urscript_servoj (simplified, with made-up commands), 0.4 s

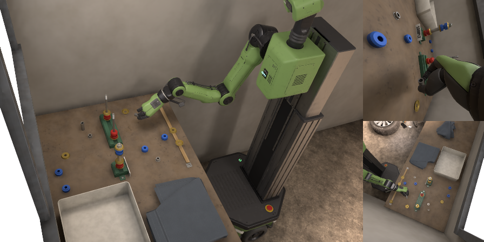R joints 16 1 102 -65 -48, 611 -191 862, 40 -46 -79, 80 60 6, 3, tips 15 34 124, 16 60 125, 6 45 62, -10 43 56. Torso joints 687. Base. Camera 1004 919 2109, -33 -60 -73, -92 37 11
servoj([0.2825, 0.0110, 1.7832, -1.1396, -0.8442])
rq_move(246)
set_thumb([0.015, 0.034, 0.124])
set_index([0.016, 0.060, 0.125])
set_middle([0.006, 0.045, 0.062])
set_ring([-0.010, 0.043, 0.056])
set_torso([0.687])
set_base([0.000, 0.000, 0.0000])

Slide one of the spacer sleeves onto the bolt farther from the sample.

servoj([0.3902, 0.0541, 1.7545, -1.2042, -0.5171])
rq_move(255)
set_thumb([0.017, 0.045, 0.121])
set_index([0.017, 0.049, 0.122])
set_ring([-0.010, 0.042, 0.056])
